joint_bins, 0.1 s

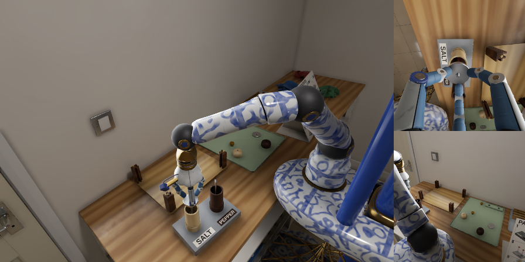R joints -79 40 -33 75 22 70 81, 348 466 197, 2 1 -100, 81 -59 1, 34, tips 0 -26 146, 20 14 146, -23 12 146. Torso joints 574. Base. Camera -47 794 812, 59 -58 -56, -72 -69 -6

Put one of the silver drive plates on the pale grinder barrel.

128 129 129 130 129 125 127 35 128 128 128 128 128 128 128 128 128 128 128 128 128
